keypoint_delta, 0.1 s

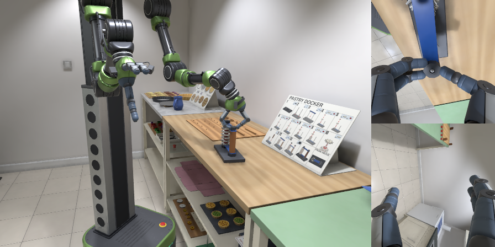R -125 108 674, 40 45 -79, 21 -89 -40, 126, tips 0 -75 146, 12 74 147, -12 74 147. L 219 334 1131, -1 100 0, 99 1 -12, 20, tips 0 19 128, 12 -18 131, -12 -19 130. Base. Camera 482, 0 26 96, 100 -1 0

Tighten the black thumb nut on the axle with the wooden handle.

R500500500500500500500500500i500500500m500500500 L500500500486499501516500499t500484491i500513492m500515493 B500500500
